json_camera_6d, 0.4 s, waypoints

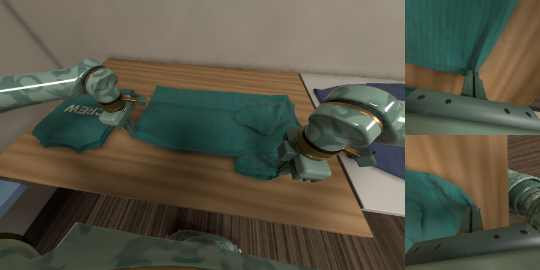R 217 94 376, 0 58 81, -14 80 -58, 2. L -265 -19 517, 0 58 81, -14 80 -58, 2. Base. Head 9 54. Camera 447, 0 -58 -81
{"right": {"position": [0.217, 0.094, 0.376], "rotation": [0.990, 0.114, -0.080, -0.139, 0.804, -0.578], "gripper": 0.002}, "left": {"position": [-0.265, -0.019, 0.517], "rotation": [0.991, 0.108, -0.084, -0.137, 0.804, -0.579], "gripper": 0.002}, "base": [0.000, 0.000, 0.000], "head": [0.150, 0.948]}

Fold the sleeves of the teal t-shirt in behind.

{"right": {"position": [0.218, 0.081, 0.371], "rotation": [0.990, 0.114, -0.080, -0.140, 0.806, -0.575], "gripper": 0.000}, "left": {"position": [-0.265, -0.023, 0.516], "rotation": [0.990, 0.110, -0.083, -0.138, 0.803, -0.579], "gripper": 0.002}, "base": [0.000, 0.000, 0.000], "head": [0.150, 0.947]}
